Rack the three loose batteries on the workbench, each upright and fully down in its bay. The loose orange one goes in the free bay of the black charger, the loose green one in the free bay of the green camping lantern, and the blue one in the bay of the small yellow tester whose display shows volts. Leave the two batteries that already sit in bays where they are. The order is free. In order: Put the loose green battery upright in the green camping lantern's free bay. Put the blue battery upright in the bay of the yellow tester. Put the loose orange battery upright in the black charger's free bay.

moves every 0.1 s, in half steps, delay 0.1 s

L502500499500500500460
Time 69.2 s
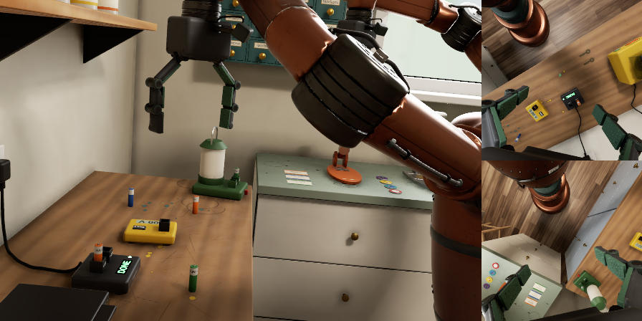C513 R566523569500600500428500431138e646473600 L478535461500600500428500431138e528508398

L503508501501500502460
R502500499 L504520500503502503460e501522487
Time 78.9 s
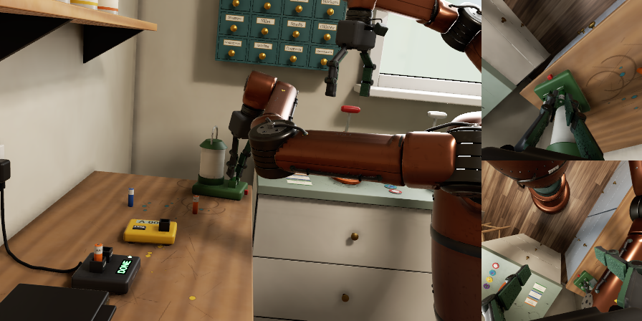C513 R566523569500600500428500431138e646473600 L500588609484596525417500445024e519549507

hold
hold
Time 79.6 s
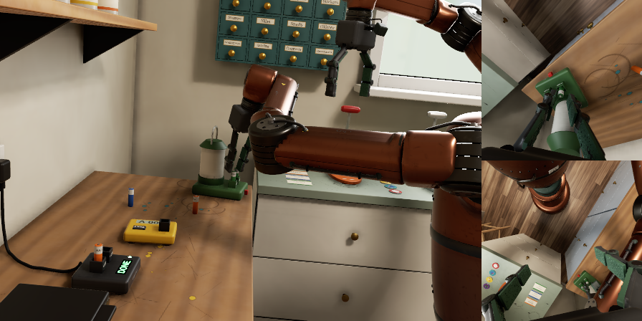C513 R566523569500600500428500431138e646473600 L499580607483595524418500443027e517545505

L430476404503470501500
L415494404503468501500
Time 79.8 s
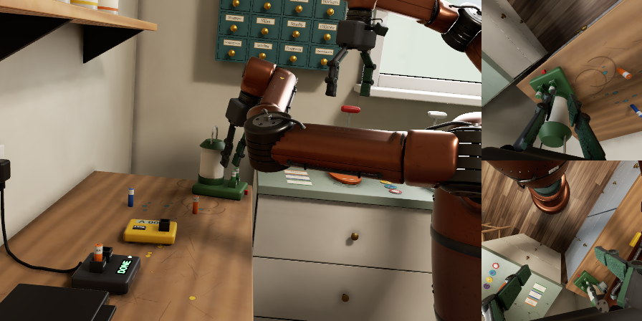C513 R566523569500600500428500431138e647473600 L493577599480595524423500436035e513545499

L402506415501466502500
L392506429501466504500
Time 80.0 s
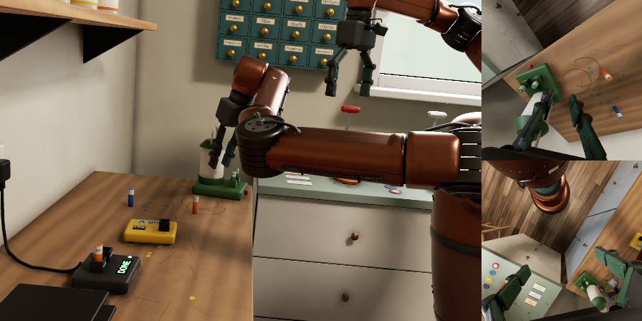C513 R566523569500600500428500431138e647473600 L485578590477595522430500428035e510546492

L383506439501466504500e484492463
L379508445501468504500
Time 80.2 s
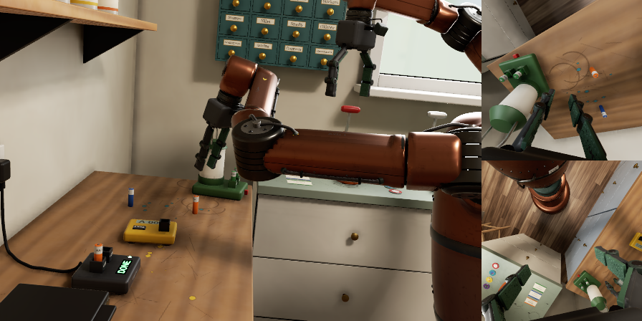C513 R566523569500600500428500431138e647473600 L474578585474594520438500421035e509546489

L378506447501468504500
L379506449501468504500
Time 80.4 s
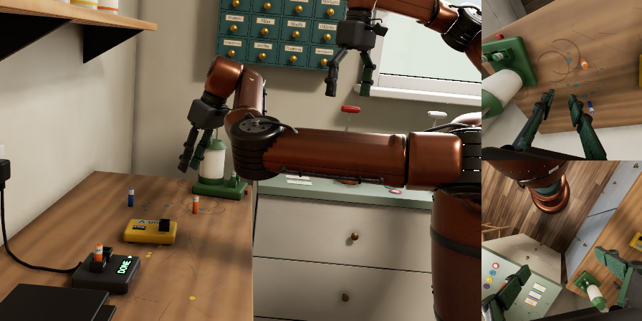C513 R566523569500600500428500431138e647473600 L463579580472594518446500416035e508545487

L381506450502468506500
L384508453502468506500
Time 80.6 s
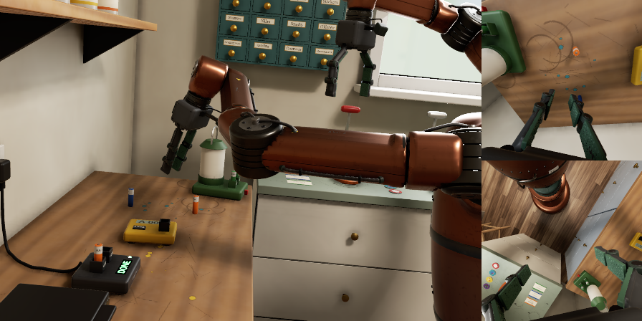C513 R566523569500600500428500431138e646473600 L452580576469594515455500411035e508544487

L397512457502472506500
L415516466502476506500
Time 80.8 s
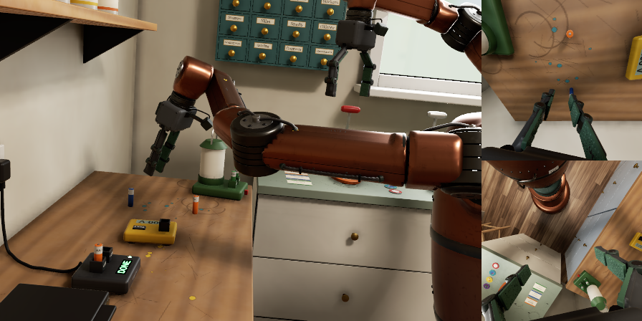C513 R566523569500600500428500431138e646473600 L442581572467594512464500407035e509543489

L442524477501484504500
L468528488501490504500
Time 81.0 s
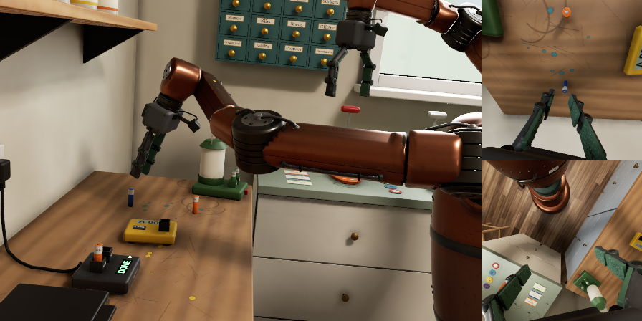C513 R566523569500600500428500431138e646473600 L436583569466593511470500405035e509543491

L489522498
hold
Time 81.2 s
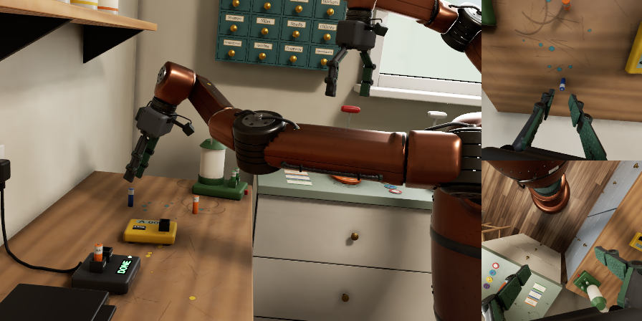C513 R566523569500600500428500431138e646473600 L434586568465593510472500404035e509544491

hold
hold
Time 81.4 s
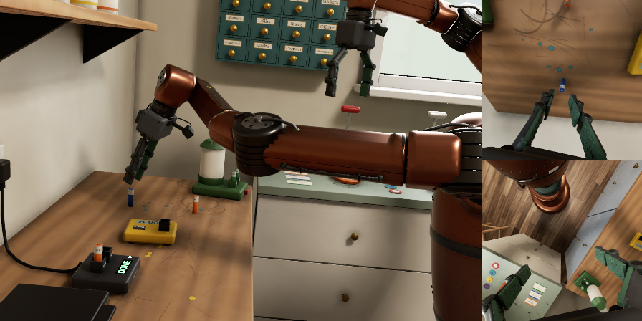C513 R566523569500600500428500431138e646473600 L434586569464593511472500404035e509544491

hold
L500504500
L500524500
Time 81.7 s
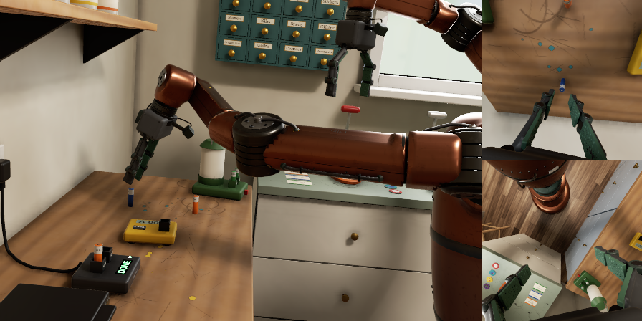C513 R566523569500600500428500431138e646473600 L434586569464593511472500404035e509544491

L501546502e500518496
L501552502500498500500
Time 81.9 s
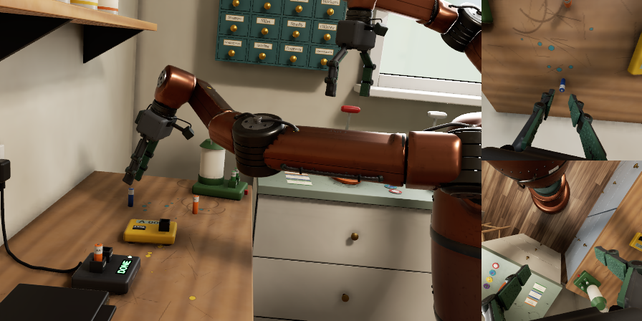C513 R566523569500600500428500431138e646473600 L434588569464593511471500404035e509546491

L501540502500498500464
L502522499
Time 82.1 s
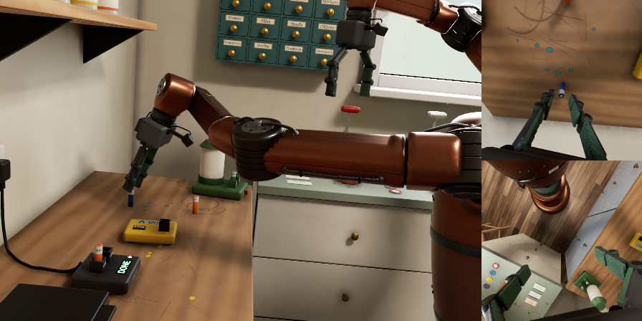C513 R566523569500600500428500431138e646473600 L434593569464593510472500404035e510547490

L502510499
hold
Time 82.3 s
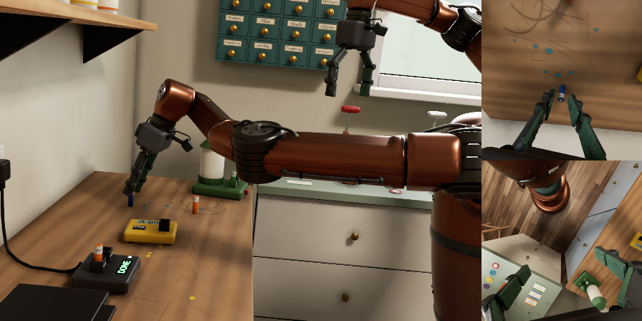C513 R566523569500600500428500431138e646473600 L434595569464593510472500404025e510548490

L500500500
hold
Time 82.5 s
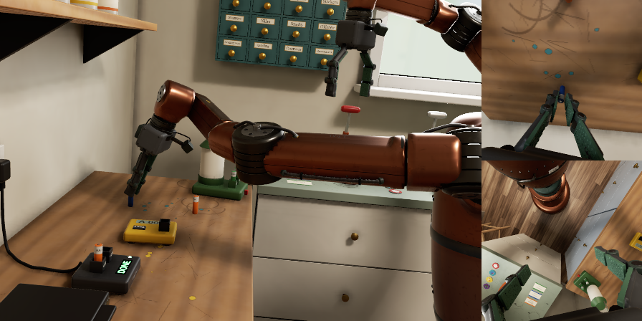C513 R566523569500600500428500431138e646473600 L434595569464593510472500404013e510548490

hold
hold
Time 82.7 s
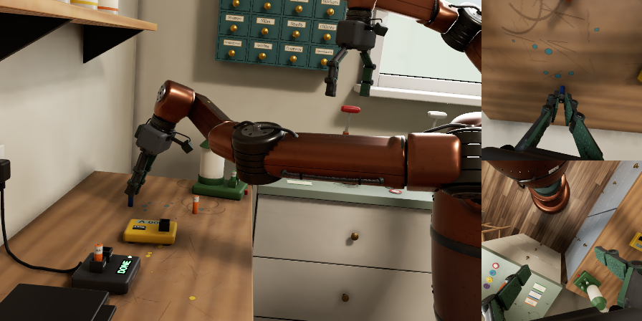C513 R566523569500600500428500431138e646473600 L434595569464593510472500404013e510548490

hold
L503474497
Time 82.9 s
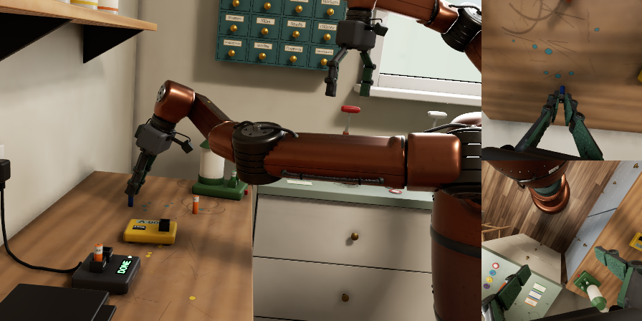C513 R566523569500600500428500431138e646473600 L434595569464593510472500404012e510548490

L507452489
L521434464
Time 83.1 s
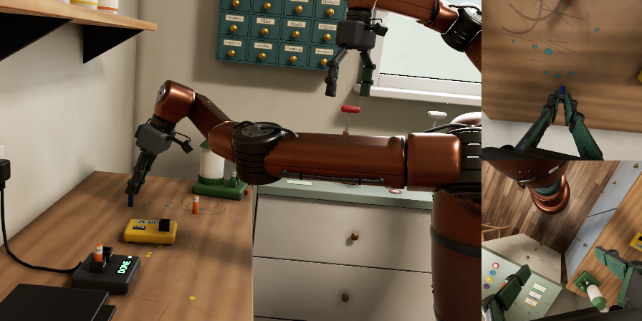C513 R566523569500600500428500431138e646473600 L434594569464593510472500404012e509547489

L537442433
L551458408e468504373
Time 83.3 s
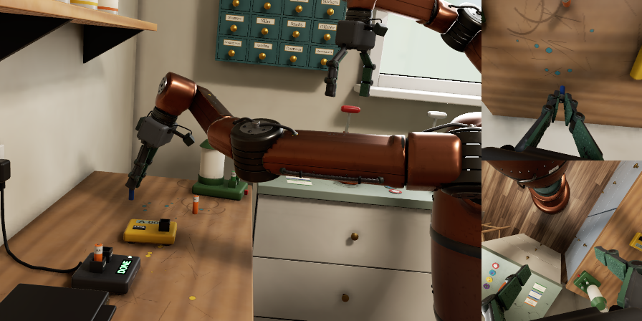C513 R566523569500600500428500431138e646473600 L436587566464593510472500404012e507546482

L555470396
L559480395
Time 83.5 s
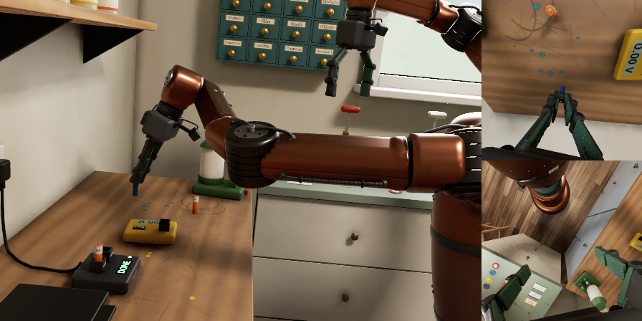C513 R566523569500600500428500431138e646473600 L441584557463592511472500404012e504547470

L561482394
L561484394
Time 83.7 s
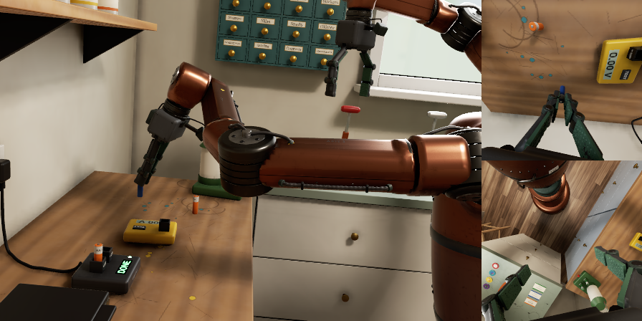C513 R566523569500600500428500431138e647473600 L446582548463592511472500404012e503548458

L558484393
L559486395
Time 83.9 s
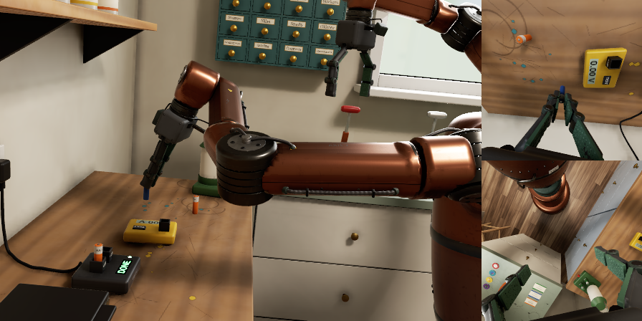C513 R566523569500600500428500431138e647473600 L451580538463592511472500404012e503547448

L557486400e516474383
L552490410499500498500
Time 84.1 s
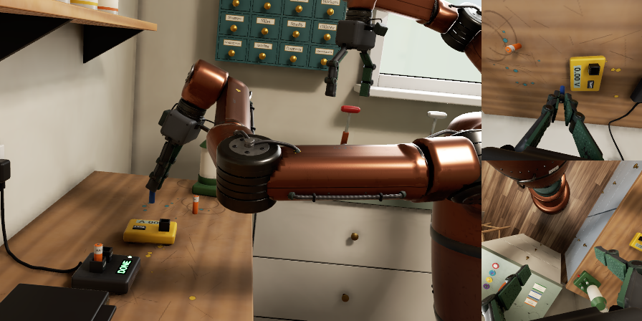C513 R566523569500600500428500431138e646473600 L456579529463592511472500404012e504546437

L544494424
L533506445
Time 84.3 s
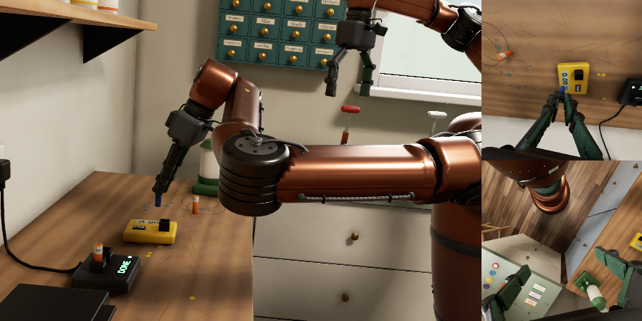C513 R566523569500600500428500431138e646473600 L461578521463592511472500404012e506543428

L521512464
L510512481
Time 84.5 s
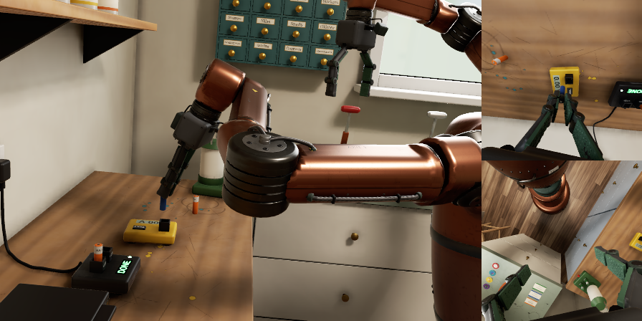C513 R566523569500600500428500431138e646473600 L463579516463592511472500404012e507541424

hold
hold
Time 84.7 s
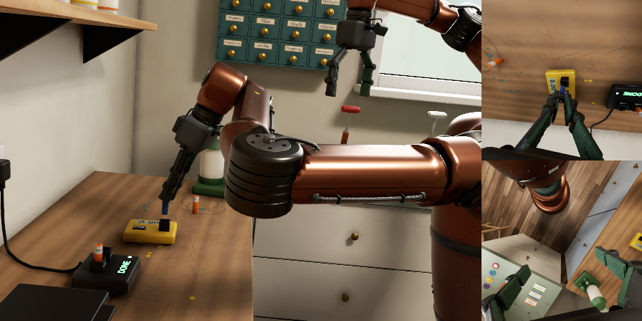C513 R566523569500600500428500431138e646473600 L464580515464593511472500404012e507541423

L502500499
hold
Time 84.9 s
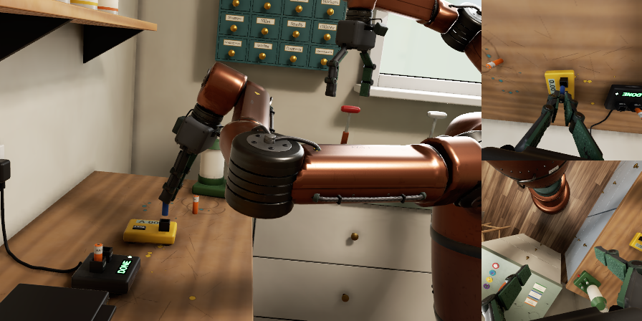C513 R566523569500600500428500431138e646473600 L464580515464593511472500404012e507541423

hold
L499502498
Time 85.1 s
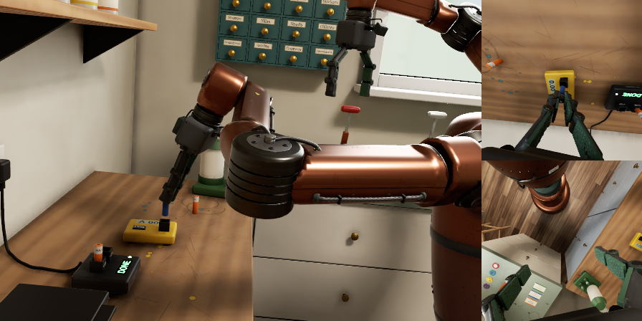C513 R566523569500600500428500431138e646473600 L464580515464593511472500404012e507541423

L499506496
L499510496
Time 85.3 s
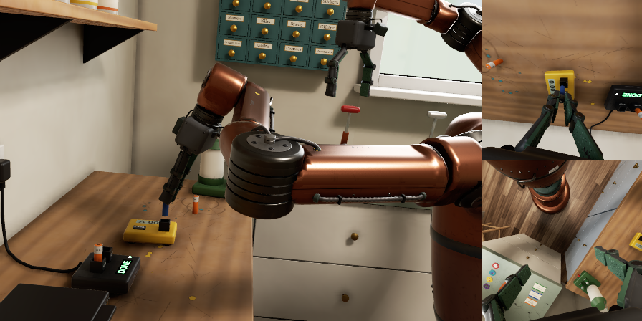C513 R566523569500600500428500431138e646473600 L464581514464593511472500404012e508541423

L501512497
L502512499
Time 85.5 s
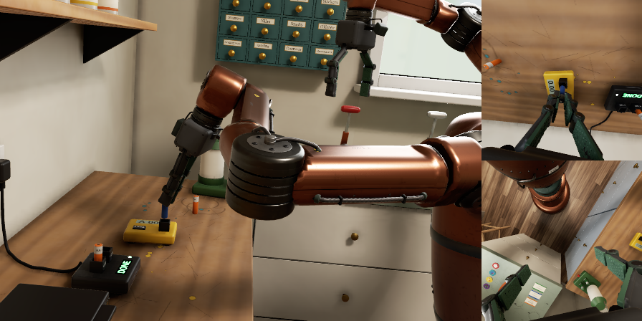C513 R566523569500600500428500431138e646473600 L464582514464593511472500404012e508542422

L503510501
L501510502
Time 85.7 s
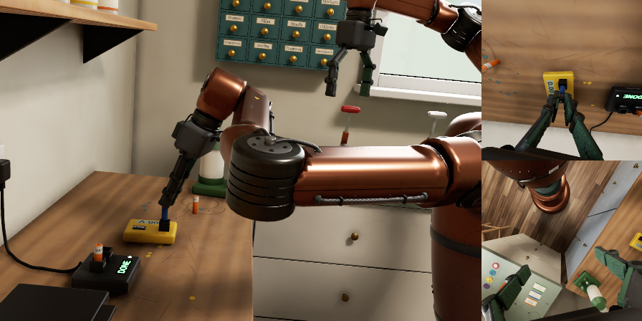C513 R566523569500600500428500431138e646473600 L464583514464593511472500404012e508542422

L500510500
L500512500
